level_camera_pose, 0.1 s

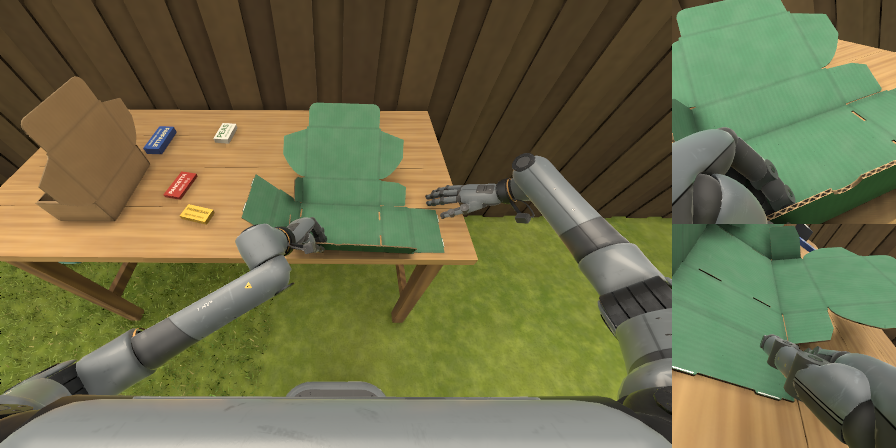R 362 629 483, -8 100 4, -87 -8 48, 35, tips 73 92 79, 33 139 101, 6 149 106, -21 138 104. L -40 604 365, 43 90 -2, -9 2 -100, 0, tips 17 -41 122, 24 -54 122, 6 -57 123, -14 -58 120. Base. Head 0 54. Camera 643, 0 81 59, 100 0 0
R591657371492600504413492548035t500500500i500500500m500500500r500500500 L490651341543590498491502400000t500500500i500500500m500500500r500500500 B500500500 E500500

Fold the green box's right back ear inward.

R591658371492600504413491549027t486511494i500502497m500504496r499506494 L490653341542591497492500400000t504473487i499512495m500506498r500504499 E499500
